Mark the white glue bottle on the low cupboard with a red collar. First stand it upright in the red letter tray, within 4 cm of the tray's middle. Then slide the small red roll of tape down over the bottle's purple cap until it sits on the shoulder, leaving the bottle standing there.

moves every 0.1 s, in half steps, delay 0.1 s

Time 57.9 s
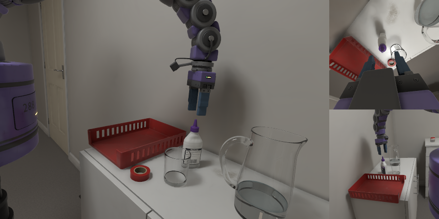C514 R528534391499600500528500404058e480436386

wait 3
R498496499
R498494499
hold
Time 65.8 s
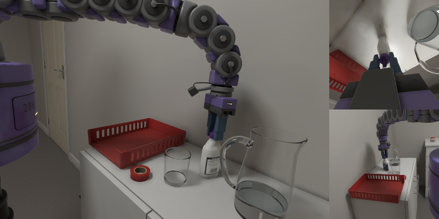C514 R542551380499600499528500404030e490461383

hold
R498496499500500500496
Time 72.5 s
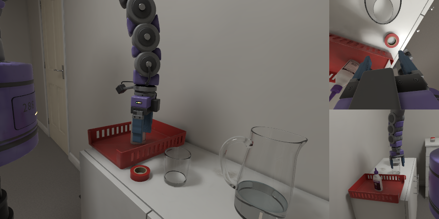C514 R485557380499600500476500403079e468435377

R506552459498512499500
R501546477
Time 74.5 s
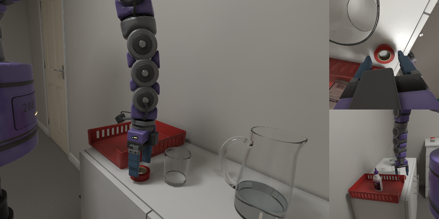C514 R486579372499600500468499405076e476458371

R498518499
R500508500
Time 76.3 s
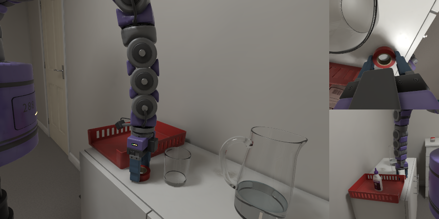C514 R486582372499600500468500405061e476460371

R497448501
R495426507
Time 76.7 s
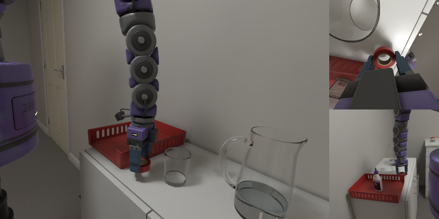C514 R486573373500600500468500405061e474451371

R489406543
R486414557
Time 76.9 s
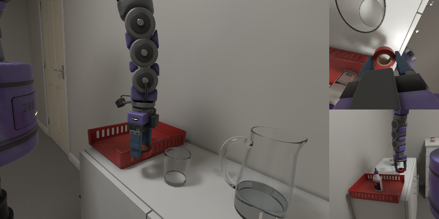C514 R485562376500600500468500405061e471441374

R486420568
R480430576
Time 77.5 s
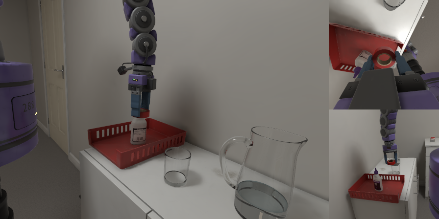C514 R480538402499600500468499405061e456419398

R478468592
R478480586
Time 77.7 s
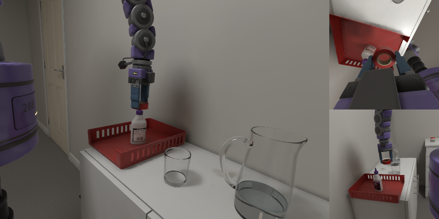C514 R477534412500600500468499405061e452417406

R480488576
R483496562
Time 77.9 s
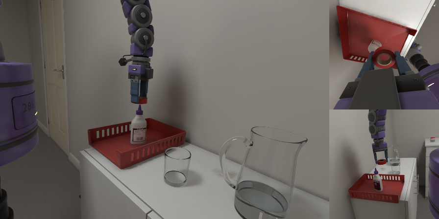C514 R475533421499600499468499405061e450416412

R487504549
R492510531
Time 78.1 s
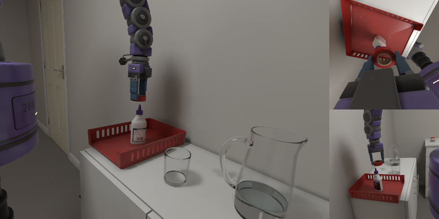C514 R474533428499600499468499405061e448417417

R496510516
R498506504
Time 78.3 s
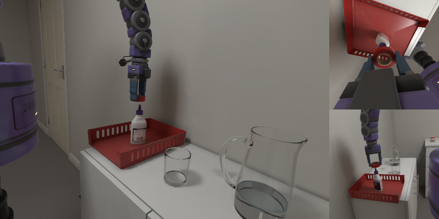C514 R473535431499600499468499405061e448419419

R498500499
hold
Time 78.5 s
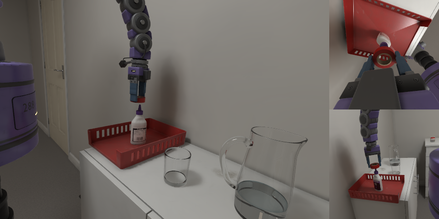C514 R473535431499600500468499405061e448419419

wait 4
R500496496
hold
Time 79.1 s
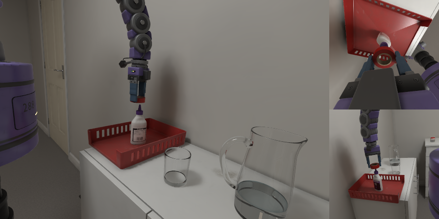C514 R473535431499600500468499405061e448419419

R500496496
hold
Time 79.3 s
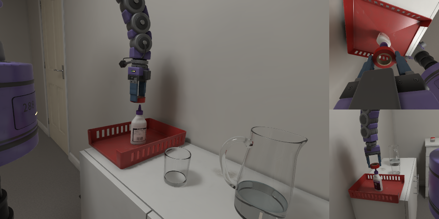C514 R473535431499600500468499405061e448419419

hold
R499498497
R502500496
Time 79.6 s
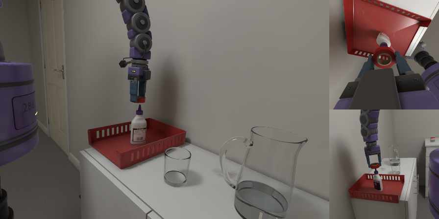C514 R473535431499600500468499405061e449419419

R505502493
R506504491
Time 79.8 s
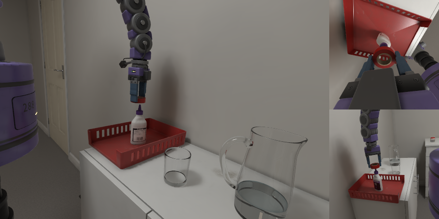C514 R474536431499600500468499405061e449420419

R505506493
R504506495
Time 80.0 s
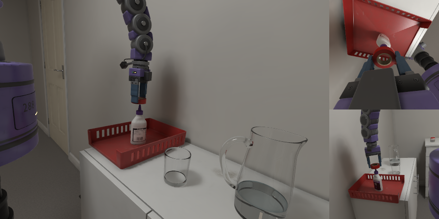C514 R474536430499600500468500405061e450420418

R504506495
R502508494
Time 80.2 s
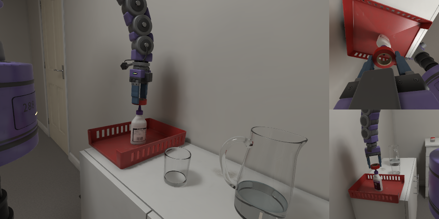C514 R475537430499600500468499405061e450421418

R500508496
R497508497
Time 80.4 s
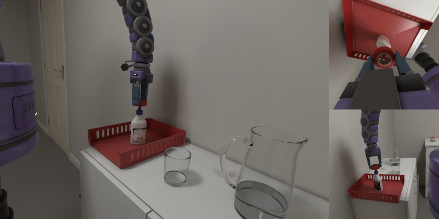C514 R476539430499600500468500405061e451422418

R497508497
R499508497
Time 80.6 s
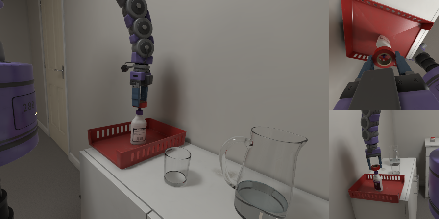C514 R475540430499600500468500405061e452423418

R499508497
R497508497
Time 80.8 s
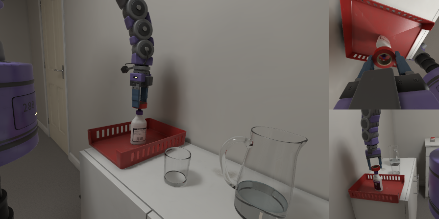C514 R476541430499600500468499405061e452424419

R496508498
R498508499
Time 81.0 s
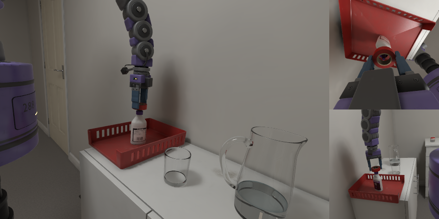C514 R475542430499600500468499405061e453425419

R499506497
R499506497
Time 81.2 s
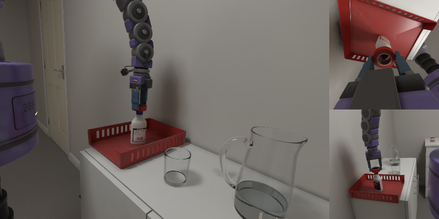C514 R475544430499600500468499405061e453426419

R499506497
R501508498
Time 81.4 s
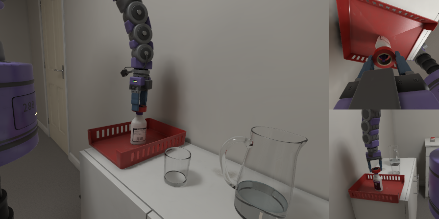C514 R475545430499600500468499405061e453427419

R501508498
R499508497
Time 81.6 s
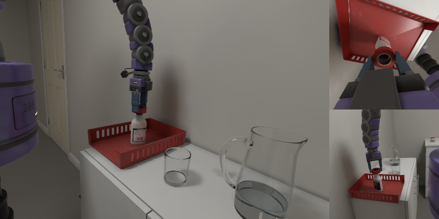C514 R475546430499600500468499405061e454428419

R499506497
R499506497
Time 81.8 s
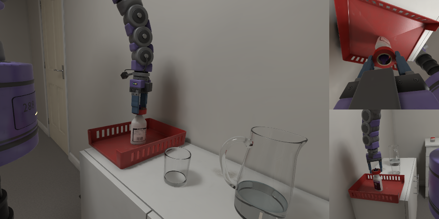C514 R475547430499600500468499405061e454429420

R499508497
R499508497
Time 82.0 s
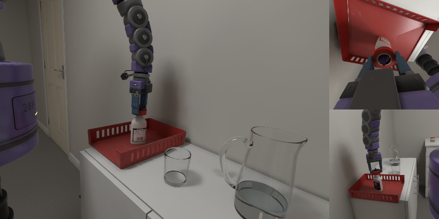C514 R475548430499600500468499405061e454430420

R497508497
R497508497
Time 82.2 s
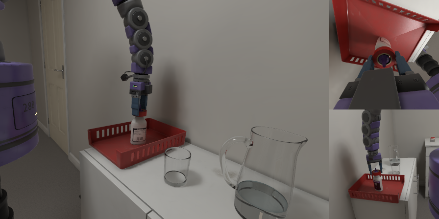C514 R475550430499600500468499405061e455431420

R498508499
R498506499
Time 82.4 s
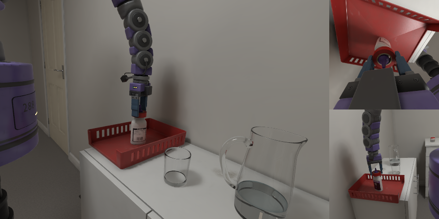C514 R475551430499600500468499405061e455432420

R497502497
R497502497
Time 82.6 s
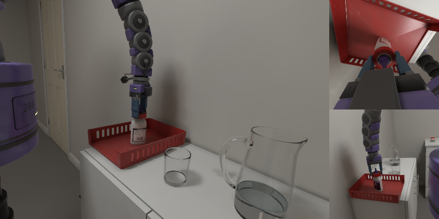C514 R476551430499600500468500405061e456433420

R497504497
R499496497
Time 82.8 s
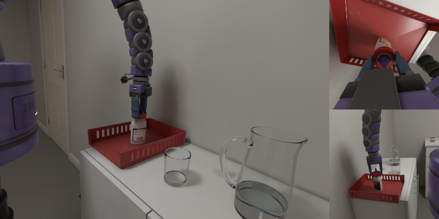C514 R475551430499600500468500405061e456433420

hold
hold
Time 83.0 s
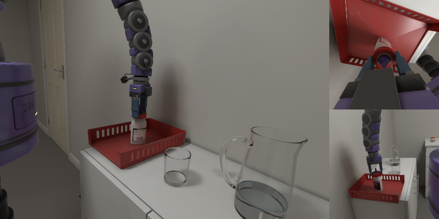C514 R476551430499600500468499405061e456433420

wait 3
R497498497500500500523
hold
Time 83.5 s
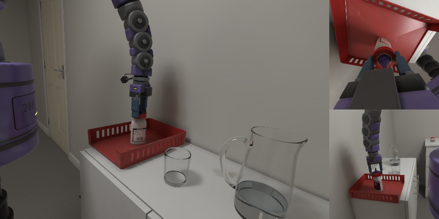C514 R476551430499600500468500405061e456433420

hold
hold
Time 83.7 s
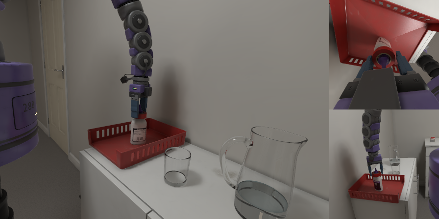C514 R475551430499600500468499405070e456433420

hold
hold
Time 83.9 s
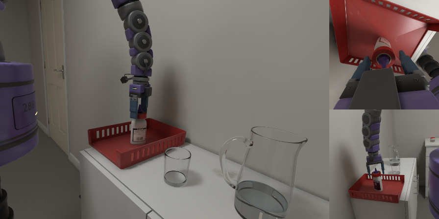C514 R475551430499600500468499405084e456433420

R499492497
R499474497
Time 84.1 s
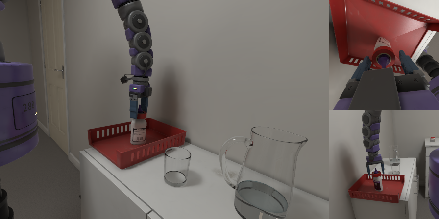C514 R475551430499600500468499405084e456433420

R499452497
R499428497
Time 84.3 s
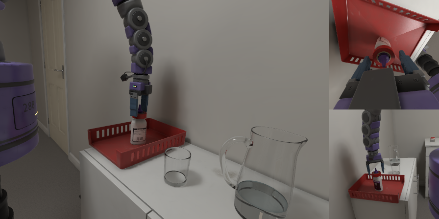C514 R475546430499600500468499405084e454428419

R499410497
R491408494
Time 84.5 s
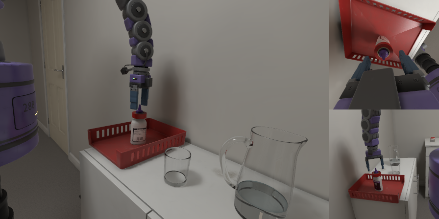C514 R475537430499600500468500405084e450421418

R483418489
R476432486
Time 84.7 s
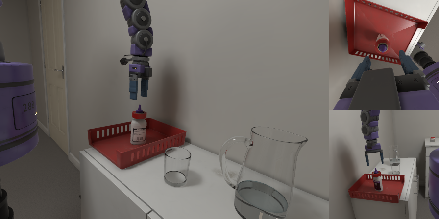C514 R474530429500600500468500405084e448417417

R469450481
R474466483
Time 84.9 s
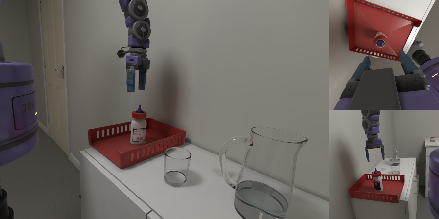C514 R471524427499600500468500405084e444411415

R481480488
R490490494
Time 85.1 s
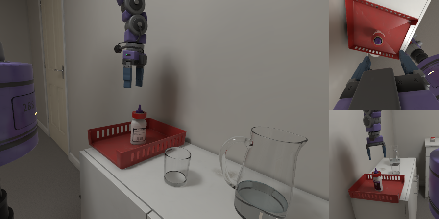C514 R468521426499600500468500405084e440406413

R495494496
hold
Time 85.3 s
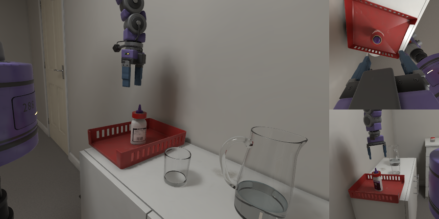C514 R468520426499600500468500405084e440406413

hold
hold
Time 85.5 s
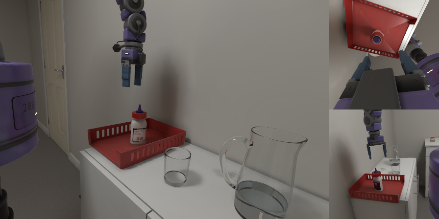C514 R468520426499600500468499405084e440406413

hold
hold
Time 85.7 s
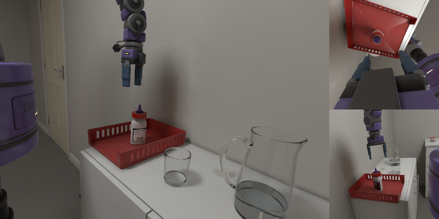C514 R468520426499600500468499405084e440406413

hold
hold
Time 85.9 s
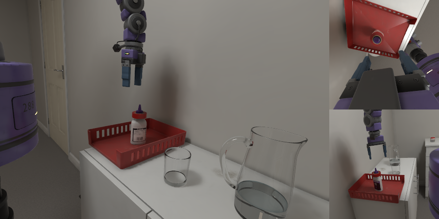C514 R468520426499600500468499405084e440406413

done
